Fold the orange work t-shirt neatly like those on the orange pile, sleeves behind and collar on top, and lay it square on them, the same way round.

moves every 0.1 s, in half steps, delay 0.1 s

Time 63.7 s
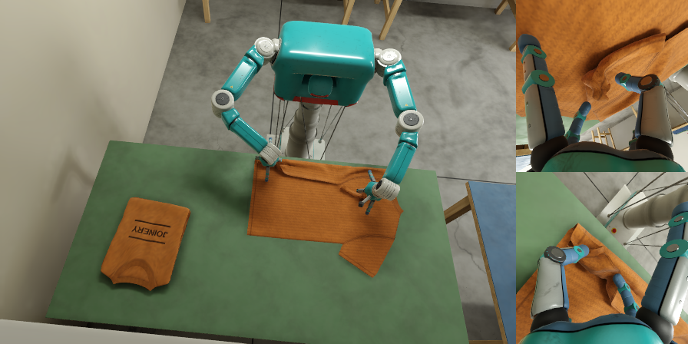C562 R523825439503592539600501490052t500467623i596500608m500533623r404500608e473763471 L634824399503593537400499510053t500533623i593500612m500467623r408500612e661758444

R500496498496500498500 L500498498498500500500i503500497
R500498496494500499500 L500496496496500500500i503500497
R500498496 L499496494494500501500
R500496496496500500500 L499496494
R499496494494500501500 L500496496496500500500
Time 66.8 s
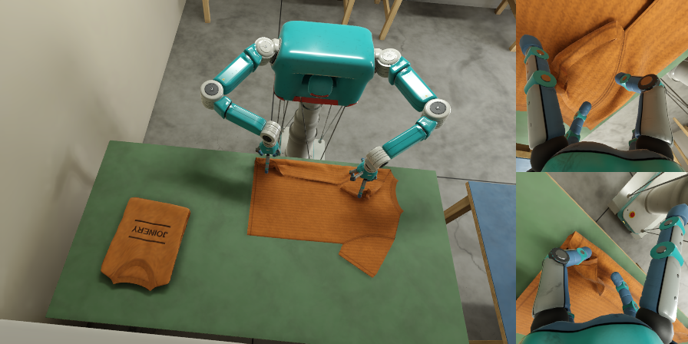C562 R523823446500600509600500490043t500472623i594500611m500528623r406500611e462758479 L627821415501600509402499522053t500533623i591500613m500467623r409500613e685748450

R500516502r497500497 L499532508
R500516502r498500498 L501532506
R500514502 L500526504
R500510502 L498518502
R500504502r498500498 L500510502
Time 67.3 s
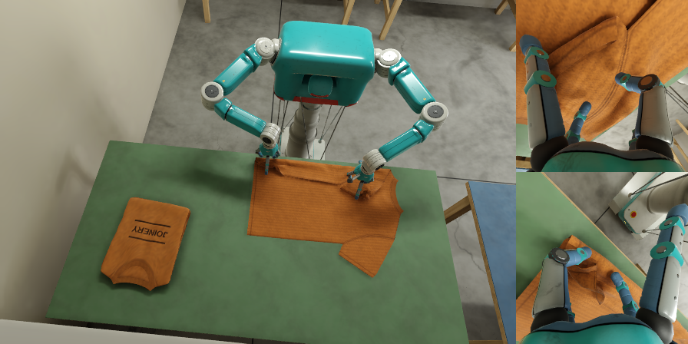C562 R523828446501600509600500490043t500472623i594500611m500528623r408500612e462761479 L627829416501600509403499522053t500533623i591500613m500467623r409500613e684752449

Rr498500498
Rr498500498
hold
R500498500
R500498496 L500498496
R499500492 L499498490
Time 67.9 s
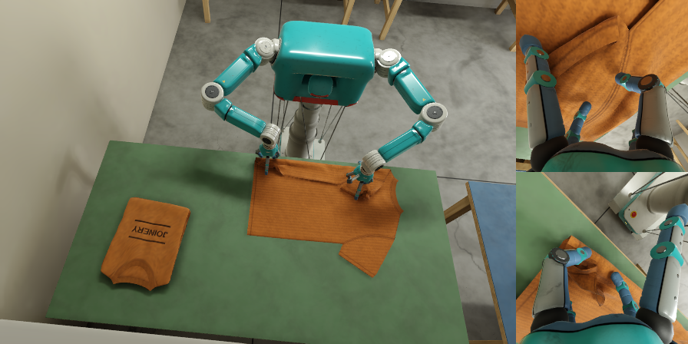C562 R523828445500600509600500490043t500472623i594500611m500528623r410500614e462761479 L627830416501600509403499522053t500533623i591500613m500467623r409500613e684753449

R499500486 L496500484
R498500482 L496502480
R498500480 L496502476
R498502478 L495500474
R498502478 L495498472
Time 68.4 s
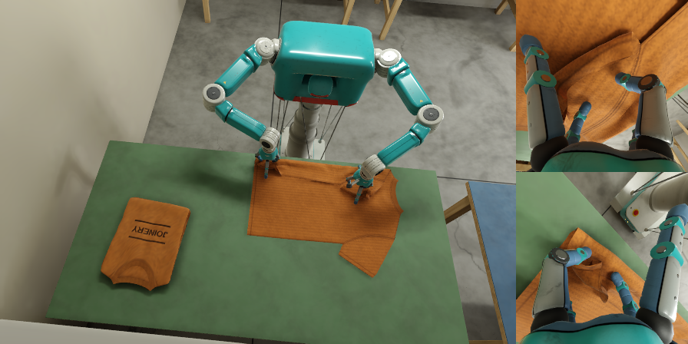C562 R522829440501600509600500490043t500472623i594500611m500528623r410500614e464762477 L626831410501600509403499522053t500533623i591500613m500467623r409500613e680755448

R496500478 L495498472
R496500478 L495496472
R496500480 L493496473
R494500483 L493496473
R494498481 L493498473
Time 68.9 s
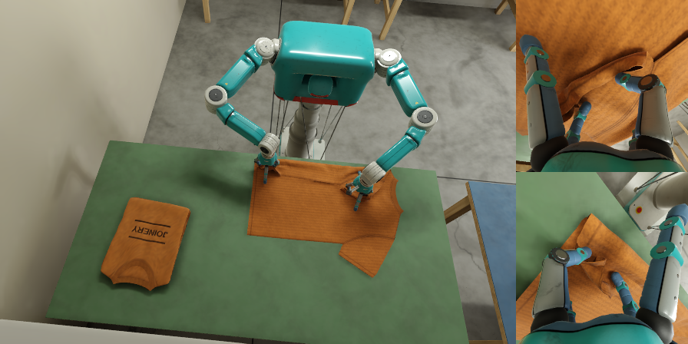C562 R521830434500600509600500490043t500472623i594500611m500528623r410500614e466763476 L625831402501600509403499522053t500533623i591500613m500467623r409500613e673756446

R494498481 L495498472
R494498481 L495496472
R492498481 L493496473
R492498481 L493496473
R492498481 L493498473498500500500
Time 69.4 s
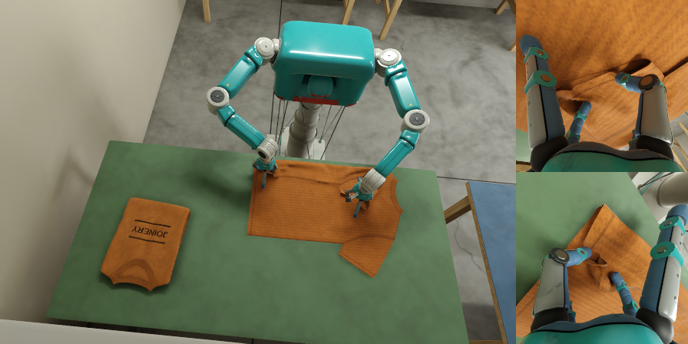C562 R519830429500600509600500490043t500472623i594500611m500529623r410500614e468763474 L623831394501600509403499522053t500533623i591500613m500467623r409500613e665758444

R494498479 L491496473496500500500
R492496479 L491496473494500501500
R492496479 L493496473494500501500
R492498481 L493496475494500501500
R492498481 L494494479
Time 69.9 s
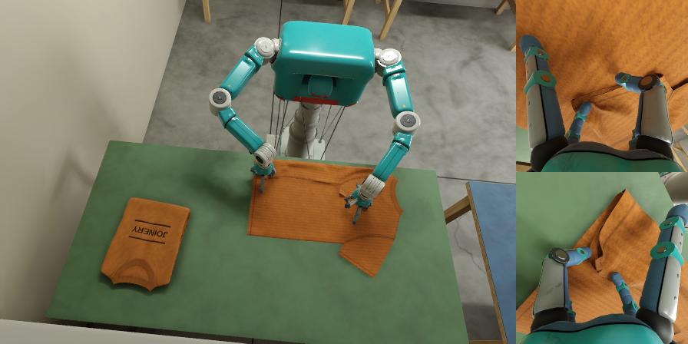C562 R517830422500600509600500490043t500472623i594500611m500529623r410500614e471763472 L621831386500600505403499522053t500533623i591500613m500467623r409500613e657760444

R494498484 L494496484
R497496490 L495496490498500500500
hold
R500496500 L500496500
hold
hold
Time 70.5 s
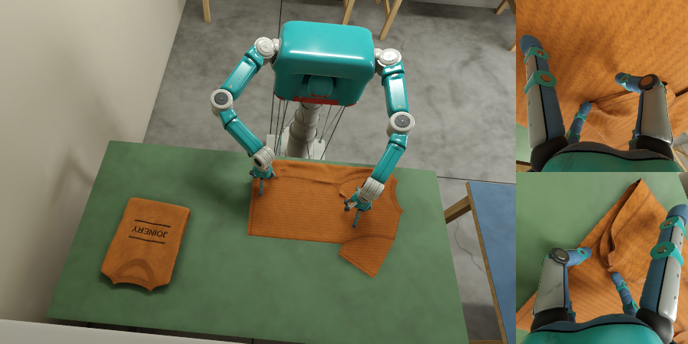C562 R516830420500600509600500490043t500472623i594500611m500529623r410500614e472763471 L620831383500600504403499522053t500533623i591500613m500467623r409500613e653760444

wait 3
R497498506 L501498508
R495498509 L504498516500498500500
R491496513 L508498523500496500500
R488496515 L513498529502496500500
R482498516 L517498528502496500500
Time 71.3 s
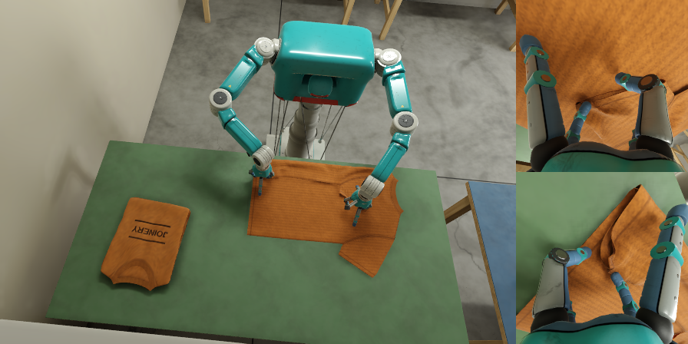C562 R514830422500600509600500491043t500472623i594500611m500529623r410500614e469763473 L621831387500600504402499520053t500533623i591500613m500467623r409500613e660759444

R479498512 L521496524502496500500
R477498508 L528496517502496500500
R475498507 L535498512500496500500
R472500505 L539498510500496500500
R468498505 L541498508500496500500
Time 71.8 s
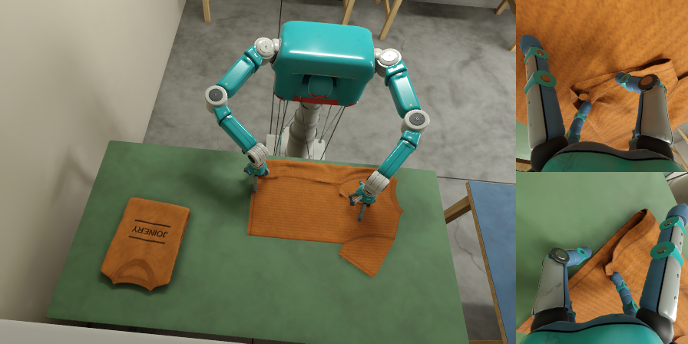C562 R508831424500600509600500490043t500472623i594500611m500529623r410500614e465762477 L628831392500600505401499517053t500533623i591500613m500467623r409500613e671758445

R464498506 L541496504500496500500
R462498504 L542494502500494500500
R468496503 L536492502e523488506
R476492502498500500500 L526490501500496500500
R488484499494500499500 L512482499498496500500
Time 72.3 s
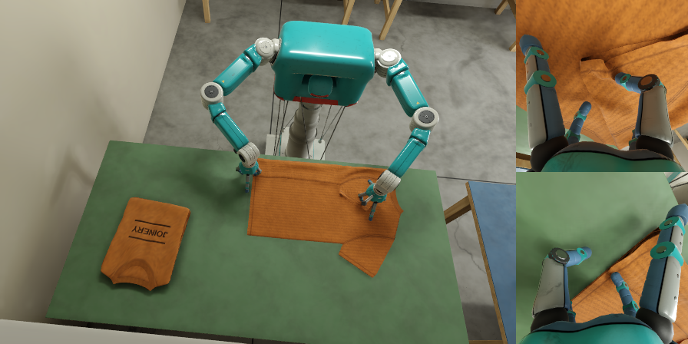C562 R499830425500600509600500490043t500472623i594500611m500529623r410500614e461761480 L639831392500600505401499513053t500533623i591500613m500467623r409500613e678755447

R497476494492500499500 L502474496496498500500
R501464488492500501500 L495464494494498499500
R500458484492500501500 L495458494494498499500
R500458482494500501500 L495458492494498501500
R502460484494500501500 L495462492
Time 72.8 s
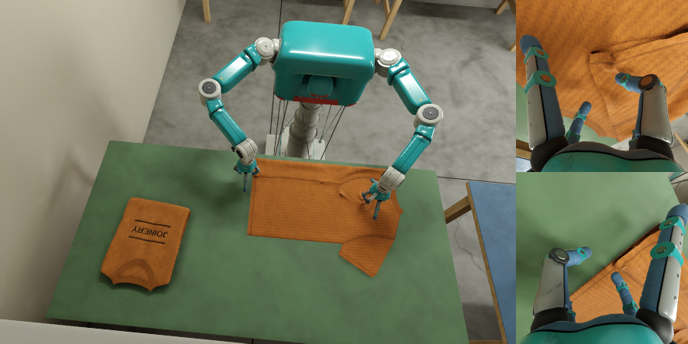C562 R498823421501600502600500490043t500472623i594500611m500529623r410500614e460757481 L639823390500600501401500510053t500533623i591500613m500467623r409500613e679750447

R504462483 L495466494494500501500
R504466483 L493466495492500501500
R508468483 L493468495494500501500
R512470483 L495470494494500501500
R514470482 L493468495492500501500
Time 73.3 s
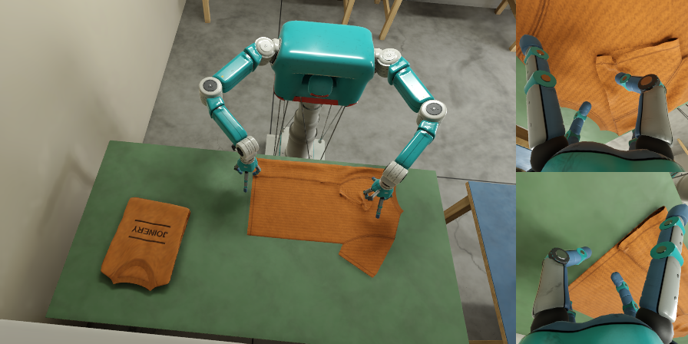C562 R499814416500600500600500491043t500472623i594500611m500529623r410500614e462754478 L637814388500600496400500510053t500533623i591500613m500467623r409500613e680746448

R516468482 L493468495492500501500
R518470482 L493470495494500501500
R520472480 L493472495494500501500
R520476482 L494474497494500501500
R518478484 L494476497494500501500
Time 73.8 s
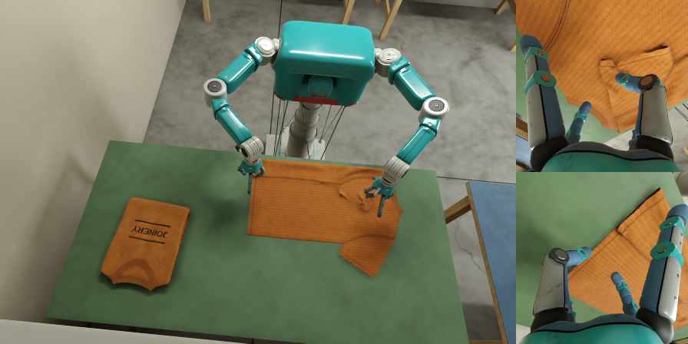C562 R504807411501600500600499490043t500472623i594500611m500529623r410500614e468751473 L635807386499599489401500510053t500533623i591500613m500467623r409500613e680743448

R515482488 L494480497496500500500
R511486491 L496486498496500500500
R506492495
L500496502
hold
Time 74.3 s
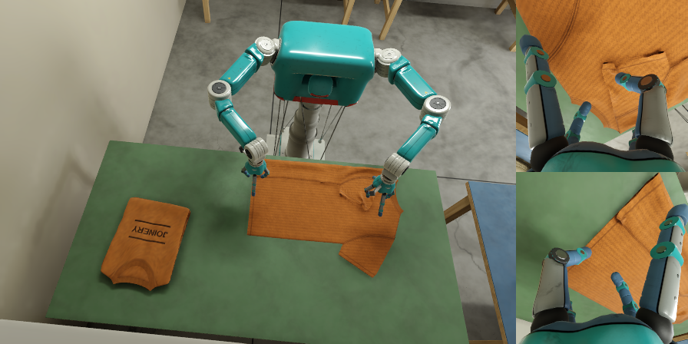C562 R507804408500600500600500490043t500472623i594500611m500529623r410500614e471750471 L634804385499599486400500510053t500533623i591500613m500467623r409500613e681741448

hold
hold
B501500500
B507500500
B519500500
B532500500
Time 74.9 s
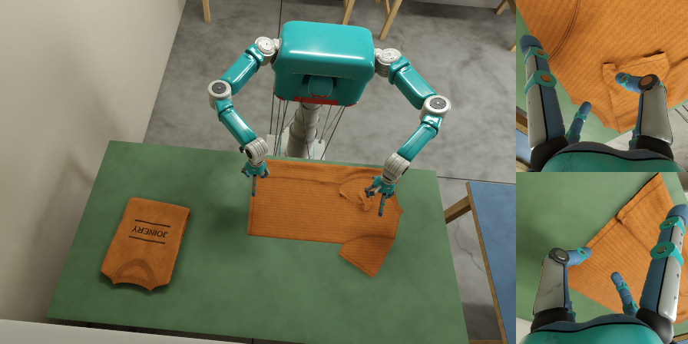C562 R507803406500600499600500490043t500472623i594500611m500529623r410500614e471750467 L634803384499599486400500510053t500533623i591500613m500467623r409500613e680741444

B543500500
B552500500
B558500500
B561500500
B561500500
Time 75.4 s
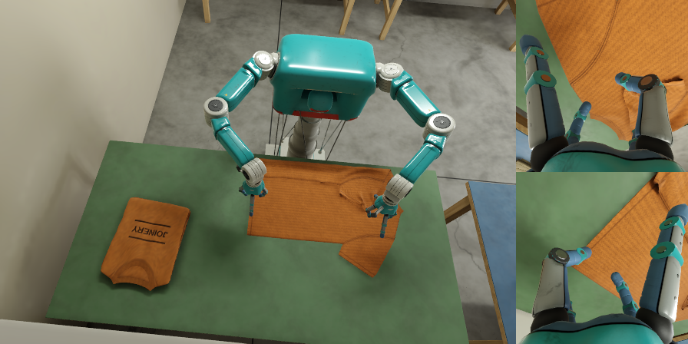C562 R504804379500600500600500490043t500472623i594500611m500529623r410500614e468750439 L631804356499599486400500510053t500533623i591500613m500467623r409500613e677741416

R500496502 B557500500
B549500500
B538500500
B525500500
B512500500
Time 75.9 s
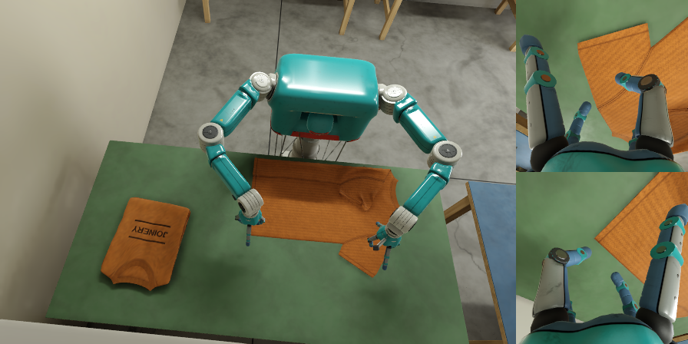C562 R501804353500600500600500490043t500472623i594500611m500529623r410500614e465750416 L629804331499599486400500510053t500533623i591500613m500467623r409500613e675741393

hold
hold
hold
hold
hold
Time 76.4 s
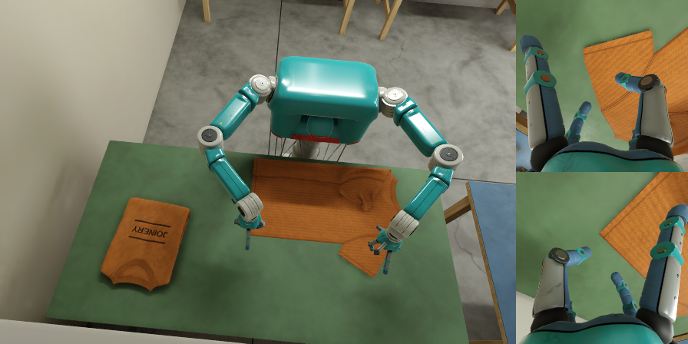C562 R501804352500600500600500490043t500472623i594500611m500529623r410500614e465750415 L628804329499599486400500510053t500533623i591500613m500467623r409500613e675741392

hold
hold
hold
R500498504500494500500t500503500i502500498m500497500r494500495 L498498500500496500500t500497500i505500495m500503500r495500496
R501496506500488500500t500504499m500495499 L494496501500492500500t500495500m500505500
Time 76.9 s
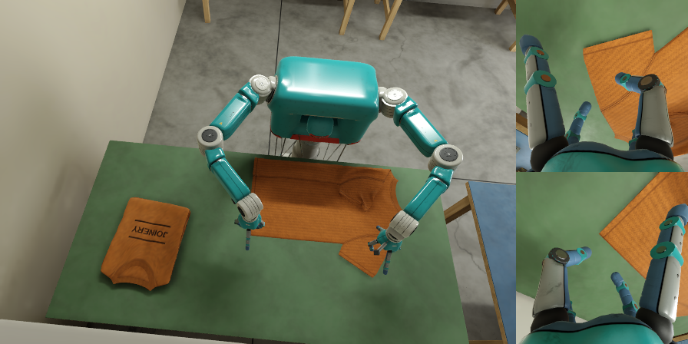C562 R501804352500600500600500491043t500472623i594500611m500529623r410500614e465750415 L628804329499599486400500510053t500533623i591500613m500467623r409500613e674741392

R501498508500482500500t500512496i500500499m500484494r497500497 L490496499502488500500
R503500510500476500500t500503499i503500497m500496499r497500497 L488498497502484502500t500495500m500505500
R503502512500470500500t500508497i501500499m500489496r501500500 L485502495502480502500t500497499m500504499
R503502514500468500500t500495502i506500495m500507503r498500498 L484502498504478502500t500488496i502500498m500517494r501500501
R503504514500466500500m500506503 L486504497504478502500t500497499i504500496m500505499r500500499
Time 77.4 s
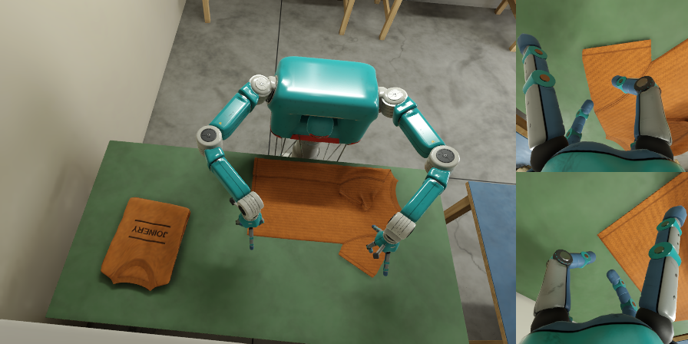C562 R502805354500600500599500513023t500481621i592500612m500518620r406500610e464750416 L625805328500599488400499495039t500526623i592500612m500474622r404500609e669742391

R503504512498466500500i503500497 L486506497502478502500t500490497i502500498m500514495r502500501
R503506510498466500500i502500498 L488508497502478502500t500505502i505500496m500493503r499500499
R503508510500468500500 L488508497502478502500t500505502r497500497
R503510512500468500500i503500497m500501500 L488510497504478502500r497500497
R503512512500466498500 L488510497504478502500r497500497
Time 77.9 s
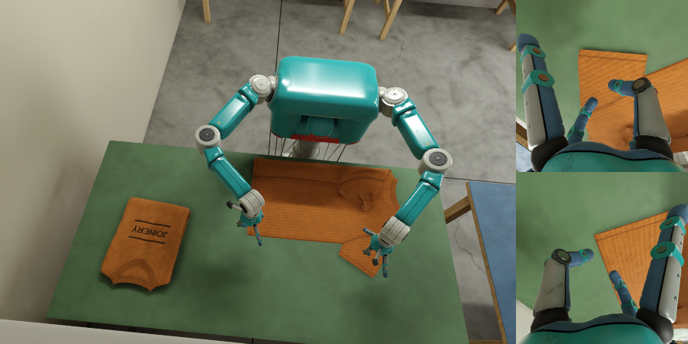C562 R503807357500600500590500543036t500475623i594500610m500525623r404500609e462752417 L622807327501600491403498474033t500524622i594500610m500478622r407500611e664744389

R501514510500466498500 L490512497502478502500r497500497
R503514508500466500500 L490512499502480502500
R503514508500468500500 L492514499502480502500
R503516508500468500500 L492514499502478500500
R501516508500466500500 L494516499504478500500
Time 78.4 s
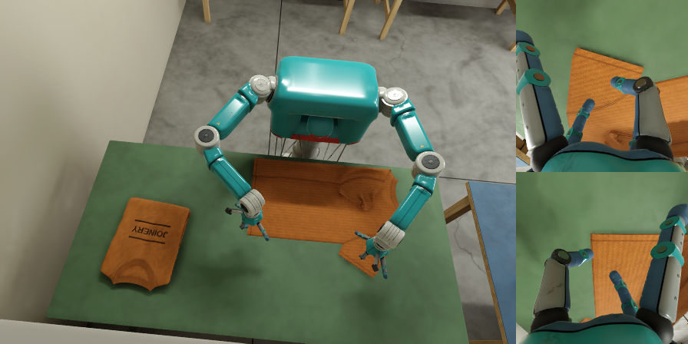C562 R503812359501600500573500569036t500475623i594500610m500525623r404500609e461754418 L619812326501600494411498455037t500525623i596500609m500475623r407500612e659747388

R503516506500466500500 L492518499504478502500
R503518506500466500500 L496518498502478502500
R501518506498466500500 L496518500502478502500
R500518504498468500500 L498518500502478502500
R500520504500468500500 L496520500504478502500
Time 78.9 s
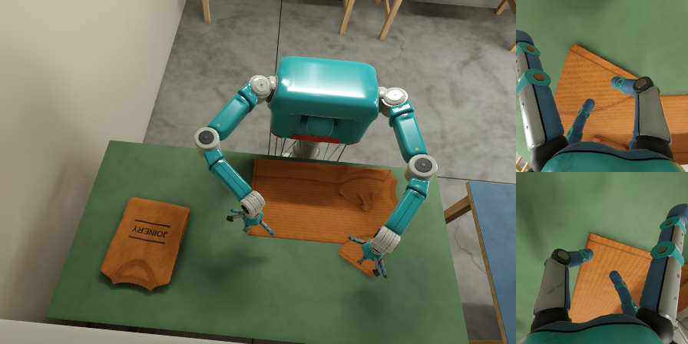C562 R504817360500600500547500588036t500475623i594500610m500525623r404500609e461757418 L617817326501600498422499438037t500525623i596500609m500475623r407500612e654751387

R500522502500468500500 L498520500504480502500
R500522502500468500500 L498522502502480502500
R500524502500474500500 L500526502500482500500
R500528502500480500500 L500532502500486500500
R500532502500482500500 L500534500500490500500
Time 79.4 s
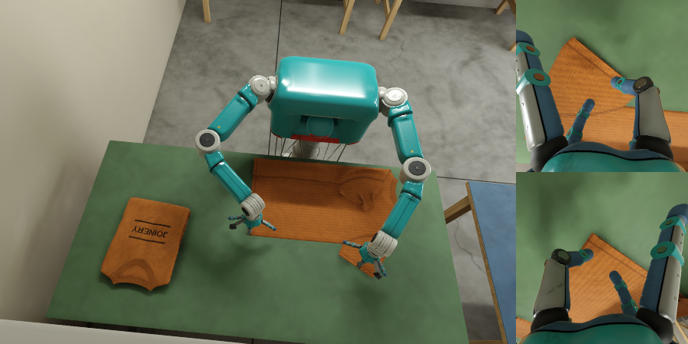C562 R504824360500600500521500598036t500475623i594500610m500525623r404500609e462760418 L617824325500600500434500424037t500525623i596500609m500475623r407500612e651756387

R500530502500484498500 L500534502500492500500
R500524502498488500500 L500526502500492500500
R500516502498492500500 L500516502500494500500
R500508502 L500508502
R500500502
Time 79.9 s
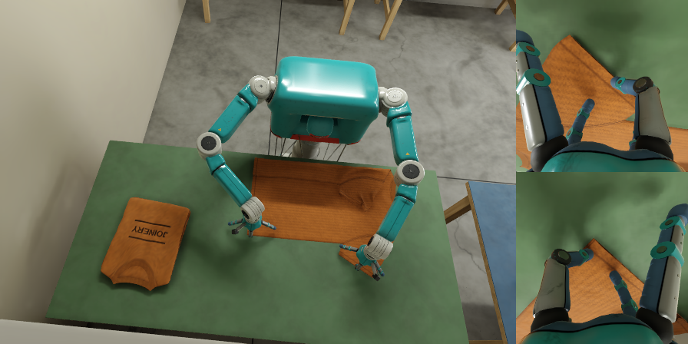C562 R504832360500600500509500600036t500475623i594500610m500525623r404500609e463764418 L617832326500600501440501420037t500525623i596500609m500475623r407500612e649760388

hold
hold
R500500502 L500498500
R500502502 L500502500
R500504502 L500504502
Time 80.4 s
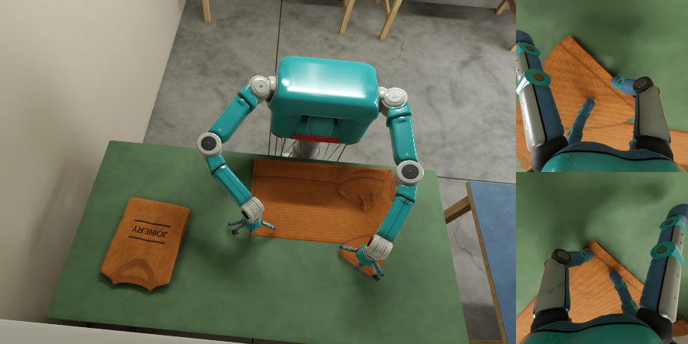C562 R504832360500600500510500600036t500475623i594500610m500525623r404500609e463764418 L617833325500600501440501420037t500525623i596500609m500475623r407500612e648761388

R500504500 L500502502
L500500502
hold
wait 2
R500502502t500504500i502500498m500495500 L500500502t500496500m500504500
R500504502 L500502502
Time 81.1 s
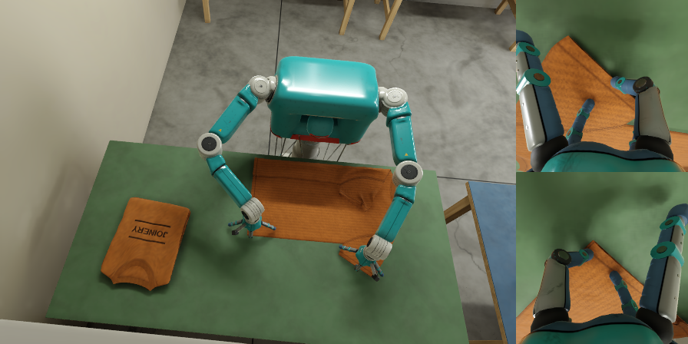C562 R504833360500600500509500600035t500476623i594500610m500525623r404500609e463764418 L617834326500600501440500420036t500525623i596500609m500475623r407500612e648762388

R500504504t500504500 L500502502t500496500m500505500
Rt500504500m500496500 L502500504t500496500m500505500
R499504506t500504500m500496500 L503500506t500496500
R499504508t500504500 L505500506t500496500m500504500
R499504508t500504500m500496500 L505500506t500496500m500504500
